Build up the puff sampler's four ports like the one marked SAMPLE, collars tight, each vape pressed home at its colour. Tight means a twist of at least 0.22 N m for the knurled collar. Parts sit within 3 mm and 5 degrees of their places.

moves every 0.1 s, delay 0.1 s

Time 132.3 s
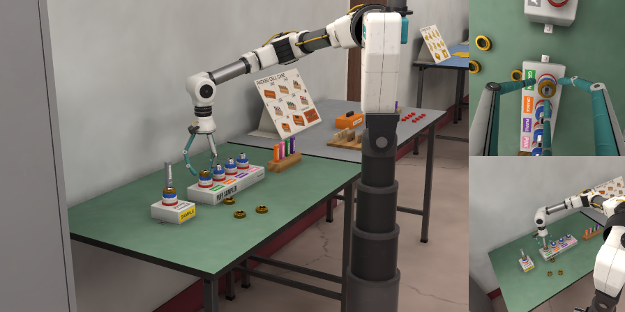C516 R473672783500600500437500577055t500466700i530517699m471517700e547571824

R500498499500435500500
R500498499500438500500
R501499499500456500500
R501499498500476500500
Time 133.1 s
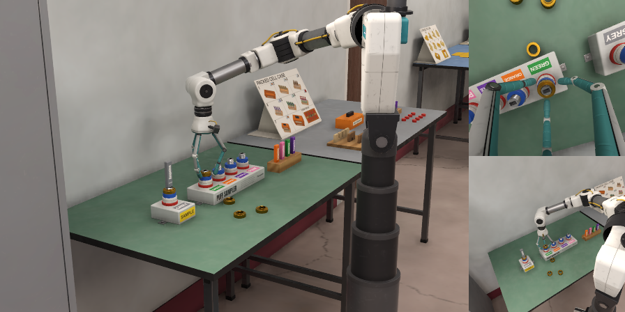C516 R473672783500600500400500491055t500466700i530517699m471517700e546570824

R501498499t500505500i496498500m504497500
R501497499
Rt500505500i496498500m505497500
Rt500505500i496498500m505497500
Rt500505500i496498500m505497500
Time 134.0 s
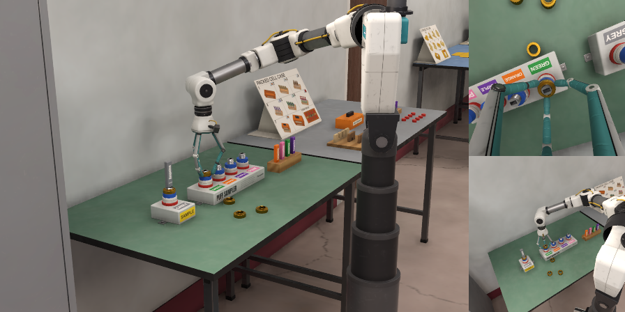C516 R473671783500600500400500491038t500474700i521513700m478513700e546570824

R501499499500533500500t500510498i491495497m511493497
R501499499500553500500t500516496i484491494m519488494e502501501
R501499499500564500500t500518495i480491493m521485492
R501499499500568500500t500516495i480491493
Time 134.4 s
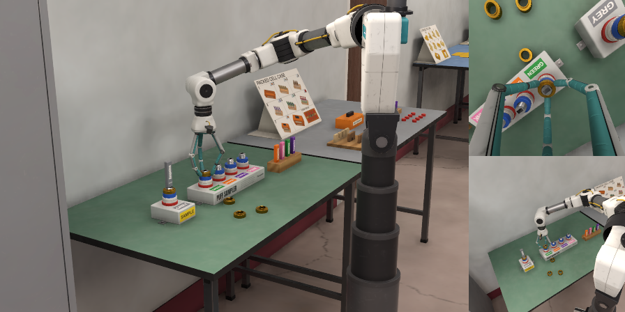C516 R473671783500600500405500531034t500477700i521511699m480514700e547570824

R501499499500569500500m519484492
R501498499500569500500
R501498499500569500500m519483492
R501498499500569500500
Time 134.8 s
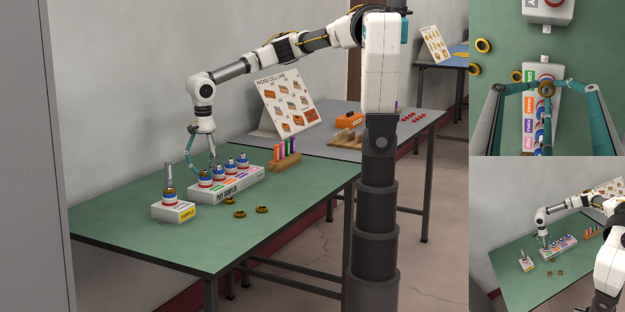C516 R473672783500600500456500590034t500477699i520511699m480514700e547571824

R501498499500569500500
R501498498500569500500i480492493
R501498498500569500500e501502500
R501498498500570500500m518482492
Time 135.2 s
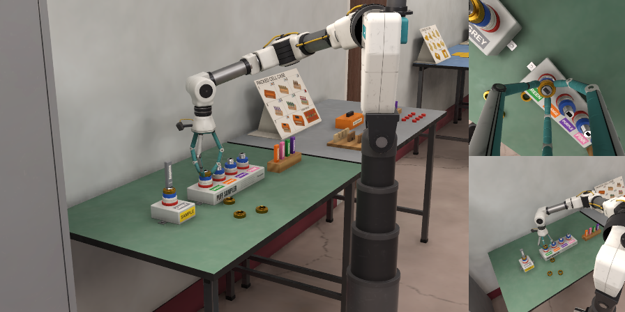C516 R472672783500600500534500594034t500477699i520512699m480514700e548573824

R501498498500570500500t500516495i479490493m520481492
R501498498500569500500t500519494i476488491m523480490
R501498498500569500500t500521493i474487490m526479488
R501498498500569500500t500522492i472486489m527478487
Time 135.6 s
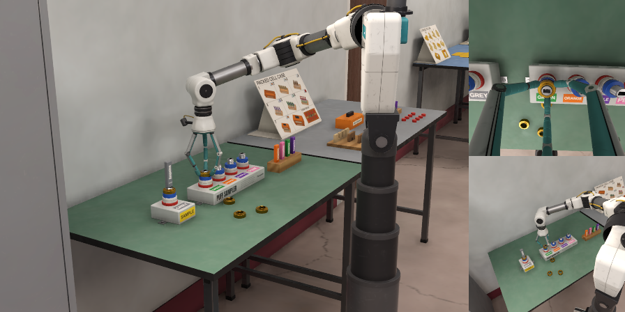C516 R473672783500600499592500540034t500477699i520512699m480513700e548573824

R501498498500569500500t500522493m527478488
R501498498500569500500t500521493
R501498497500569500500
R501498497500569500500
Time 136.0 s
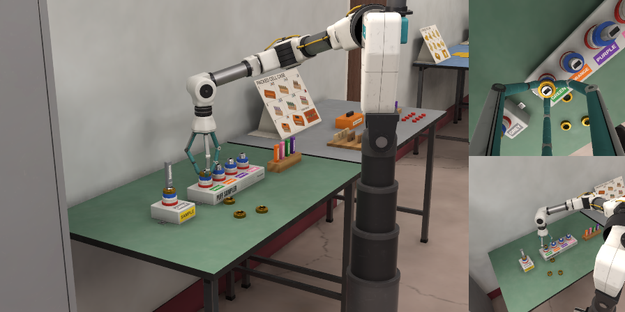C516 R473672783500600499592500461033t500477699i520512699m479512700e549575824

R500498497500569500500
R500498498500569500500e500503499
R500498498500569500500
R500498498500563500500
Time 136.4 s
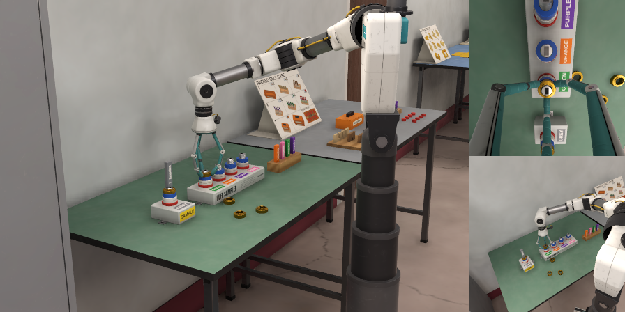C516 R473672783500600500536500407033t500477699i520511699m480512700e549577823

R500498498500553500500
R500498498500537500500i471489489m526479488
R500498498500521500500
Ri469491489m524477488
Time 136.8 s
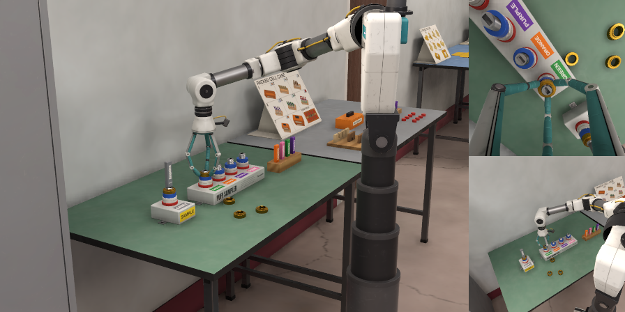C516 R473672783500600500479500402033t500477699i521509699m482513699e550578823

R501498498
Ri468493489m522476489
hold
R501498498500503500500
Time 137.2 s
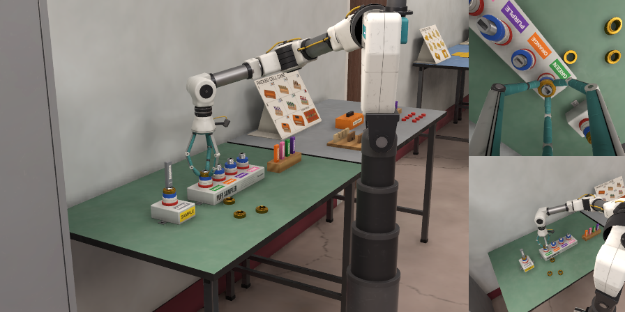C516 R473672783500600500475500403033t500477699i521509699m482513699e550578823

R501498498500514500500m522475488
R501498498500526500500i467494488
R501498498500524500500
R501498498500515500500
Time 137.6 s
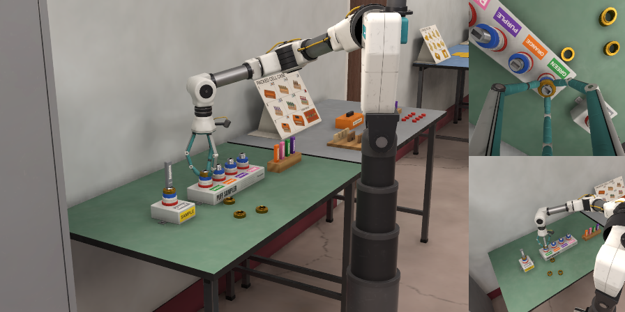C516 R473672783500600500459500409032t500477699i521510699m482513699e550579823

Ri467495489m521474489
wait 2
Rt500517495i475496492m517480492
R501497499t500506499i491499498m506493498
Rt500499500i501500500m499500500
Rt500499500i501501500m499500500
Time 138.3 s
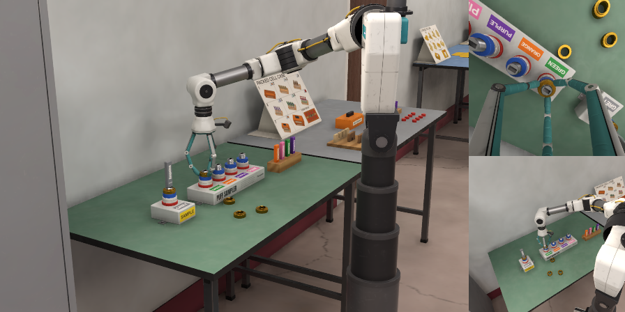C516 R473672783500600500452499412033t500476699i521509699m482513699e550579823

Rt500499500i501501500m498500500
R501498499t500499500i501501500m498501500
R501496499t500495500i504503500m494503500
R501493498t500489500i507506500m491504500
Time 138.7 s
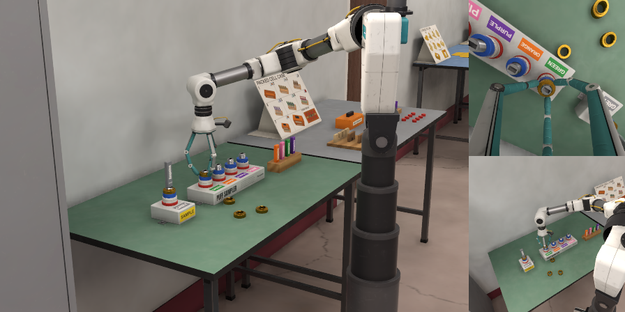C516 R473671783500600499452499412039t500473699i523511699m479514700e550579823

R504482495t500492500m492503500
R507472491500499500500i504504500
R512472483500494500500
R517481476501488500500
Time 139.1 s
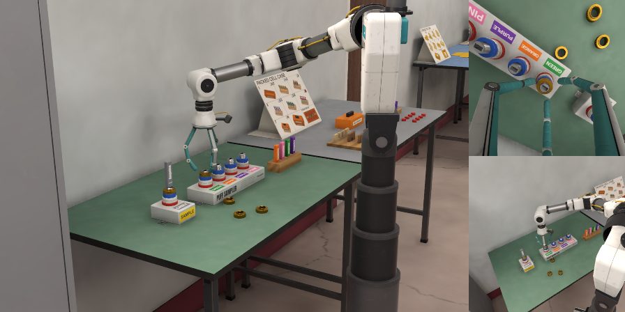C516 R474665781500600499452499412057t500464699i530517699m470518700e550577824

R519493472501482500500
R519501472500478499500
R518505474500477499500
R517509475500476500500
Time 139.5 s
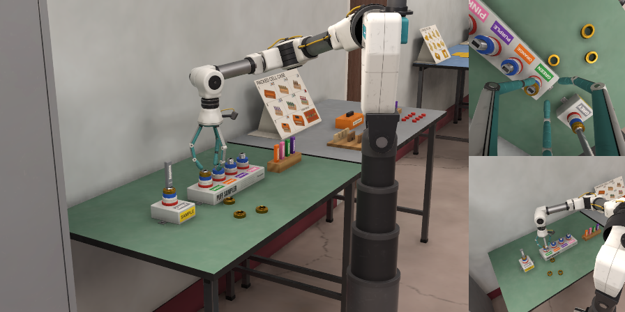C516 R479663772500600500471500404058t500464699i530517699m470518700e551576825

R516511476500476500500
R516512476500476500500
R516512476500477500500
R516513476500477500500e497504496
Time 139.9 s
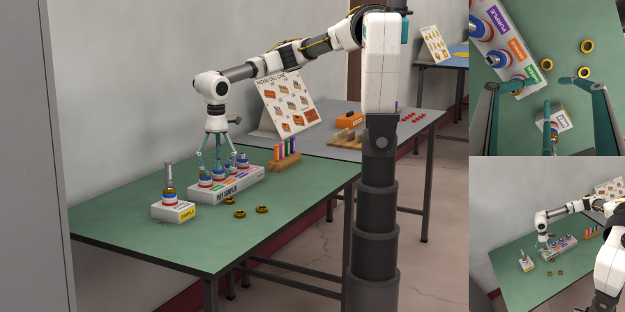C516 R485667764500600500499500400058t500464699i530517699m470518700e550578823

R516514477500477500500e496504495
R515514477500476500500
R515514477500476500500
R515514478500476500500
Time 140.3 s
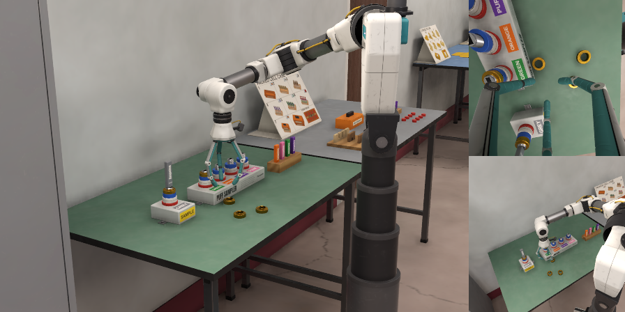C516 R490672757500600500527500404058t500464699i530517699m470518700e548580821

R516514478500477500500
R516515477500476500500
R516515477500477500500
R515515478500476500500
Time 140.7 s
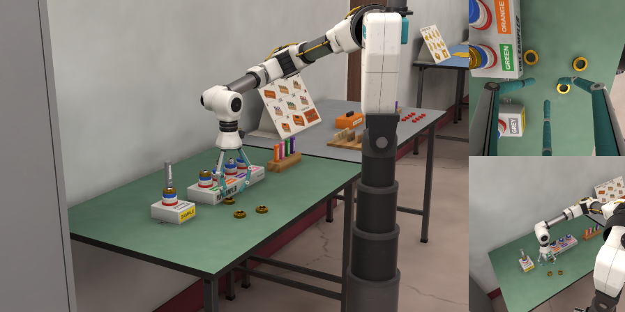C516 R495678749500600500552500415058t500464699i530517699m470518700e547582819

R515515478500477500500
R515515478500476500500
R514516479500477500500
R513516481500479500500
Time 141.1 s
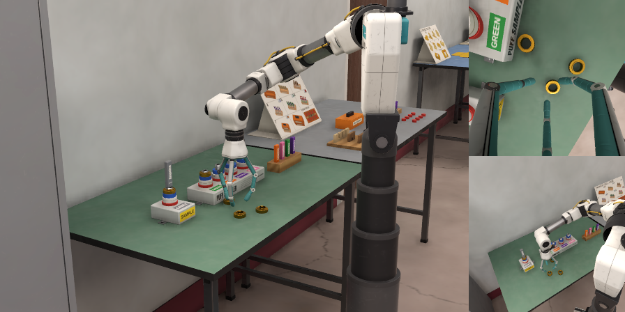C516 R500683742500600500574500432058t500464699i530517699m470518700e545585815

R509512487500485500500
hold
hold
hold
